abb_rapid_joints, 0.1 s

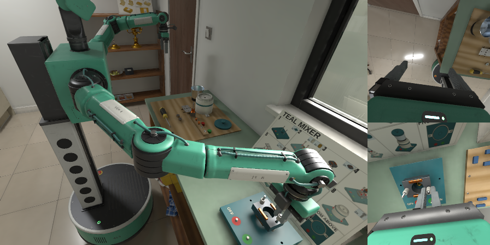R joints 88 69 -90 47 91 -87 -22, 572 -773 112, 0 0 -100, 1 -100 0, 13. L joints 133 65 -120 94 108 -98 27, 553 457 313, 0 0 -100, 0 -100 0, 110. Torso joints 603. Base. Camera 183 -943 647, 30 77 -57, 94 -35 3
T_ROB_R: MoveAbsJ [87.7,68.9,-90.1,47.1,90.8,-87.5,-22.2], vmax, fine, tool0;
T_ROB_R: g_MoveTo 12.9;
T_ROB_L: MoveAbsJ [132.8,64.6,-119.7,94.5,107.9,-98.4,26.5], vmax, fine, tool0;
T_ROB_L: g_MoveTo 110.0;
Set_torso [602.9];
Set_base [0.0,0.0,0.0];

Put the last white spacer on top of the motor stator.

T_ROB_R: MoveAbsJ [86.1,68.8,-89.9,47.0,91.3,-86.1,-22.2], vmax, fine, tool0;
T_ROB_R: g_MoveTo 9.3;
